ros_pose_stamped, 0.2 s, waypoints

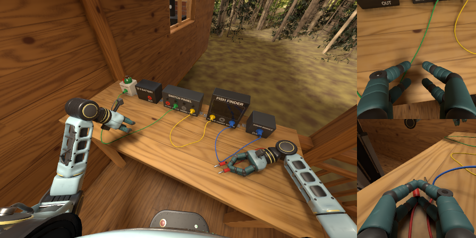R 342 -216 28, -24 89 -39, 97 26 0, 0, tips 19 -2 131, 19 7 133, -19 10 132, -19 -7 131. L 480 279 114, 44 -23 -87, -47 -89 0, 20, tips 19 18 131, 19 -18 131, -19 -18 131, -19 18 131. Base. Camera 131 6 566, 67 5 -74, 8 -100 0
right_pose: {position: {x: 0.3419, y: -0.2161, z: 0.0282}, orientation: {x: -0.507, y: -0.663, z: -0.336, w: 0.436}}
right_gripper: {position: 0.0000}
right_thumb: {thumb_x: 0.0186, thumb_y: -0.0023, thumb_z: 0.1311}
right_index: {index_x: 0.0186, index_y: 0.0065, index_z: 0.1328}
right_middle: {middle_x: -0.0186, middle_y: 0.0097, middle_z: 0.1322}
right_ring: {ring_x: -0.0186, ring_y: -0.0066, ring_z: 0.1310}
left_pose: {position: {x: 0.4803, y: 0.2789, z: 0.1141}, orientation: {x: 0.938, y: -0.232, z: 0.251, w: 0.061}}
left_gripper: {position: 0.0195}
left_thumb: {thumb_x: 0.0186, thumb_y: 0.0178, thumb_z: 0.1308}
left_index: {index_x: 0.0186, index_y: -0.0180, index_z: 0.1312}
left_middle: {middle_x: -0.0186, middle_y: -0.0181, middle_z: 0.1311}
left_ring: {ring_x: -0.0186, ring_y: 0.0183, ring_z: 0.1310}
base: {forward: 0.0000, left: 0.0000, turn_left: 0.000}

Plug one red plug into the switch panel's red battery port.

right_pose: {position: {x: 0.3472, y: -0.2131, z: 0.0465}, orientation: {x: -0.537, y: -0.645, z: -0.340, w: 0.425}}
right_thumb: {thumb_x: 0.0186, thumb_y: 0.0255, thumb_z: 0.1110}
right_index: {index_x: 0.0186, index_y: -0.0364, index_z: 0.0969}
right_middle: {middle_x: -0.0186, middle_y: -0.0340, middle_z: 0.0983}
right_ring: {ring_x: -0.0186, ring_y: 0.0327, ring_z: 0.1001}
left_pose: {position: {x: 0.4802, y: 0.2784, z: 0.1144}, orientation: {x: 0.938, y: -0.232, z: 0.251, w: 0.061}}
left_index: {index_x: 0.0186, index_y: -0.0181, index_z: 0.1312}
left_middle: {middle_x: -0.0186, middle_y: -0.0185, middle_z: 0.1312}
left_ring: {ring_x: -0.0186, ring_y: 0.0182, ring_z: 0.1314}
base: {forward: 0.0000, left: -0.0001, turn_left: 0.000}
